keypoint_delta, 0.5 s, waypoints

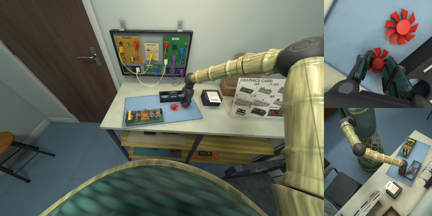R 197 647 649, 0 100 -1, -54 0 84, 41. Camera 681, 0 74 67, 100 0 0

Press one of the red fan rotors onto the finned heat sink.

R500499500491501516511501485
